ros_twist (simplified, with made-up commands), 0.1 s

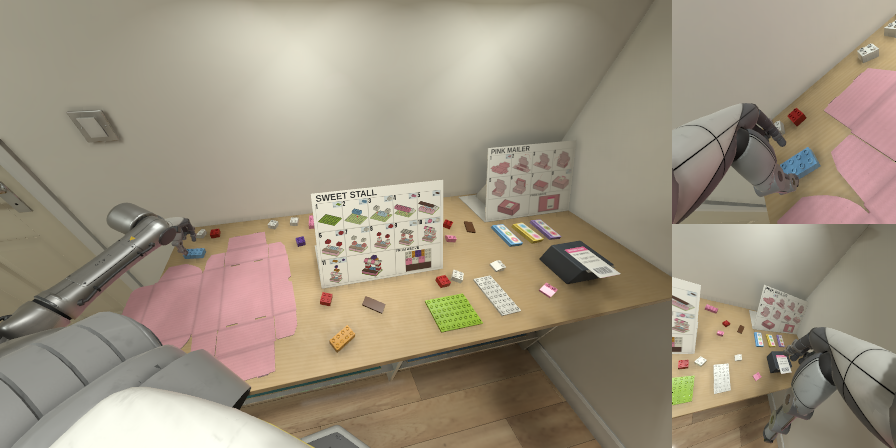R 598 -311 436, 0 0 -100, 100 0 0, 104, tips 9 -10 133, 25 112 135, 7 113 135, -11 113 131. L 365 760 53, 0 0 -100, -83 -55 0, 30, tips 13 -19 134, 17 -83 135, 7 -47 80, -11 -43 71. Base. Head 29 41. Camera 127 42 639, 66 36 -66, 48 -88 0

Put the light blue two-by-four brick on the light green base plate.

right_twist: {linear: {x: 0.000, y: 0.000, z: 0.000}, angular: {x: 0.00, y: 0.00, z: 0.00}}
right_gripper: {position: 0.104}
right_thumb: {thumb_x: 0.000, thumb_y: 0.000, thumb_z: 0.000}
right_index: {index_x: 0.000, index_y: 0.000, index_z: 0.000}
right_middle: {middle_x: 0.000, middle_y: 0.000, middle_z: 0.000}
right_ring: {ring_x: 0.000, ring_y: 0.000, ring_z: 0.000}
left_twist: {linear: {x: -0.001, y: -0.004, z: -0.089}, angular: {x: 0.02, y: -0.03, z: 0.00}}
left_gripper: {position: 0.030}
left_thumb: {thumb_x: 0.000, thumb_y: 0.000, thumb_z: 0.000}
left_index: {index_x: 0.000, index_y: 0.000, index_z: 0.000}
left_middle: {middle_x: 0.000, middle_y: 0.000, middle_z: 0.000}
left_ring: {ring_x: 0.000, ring_y: 0.000, ring_z: 0.000}
cmd_vel: {linear: {x: 0.000, y: 0.000}, angular: {z: 0.00}}
head: {pan: 0.00, tilt: 0.00}
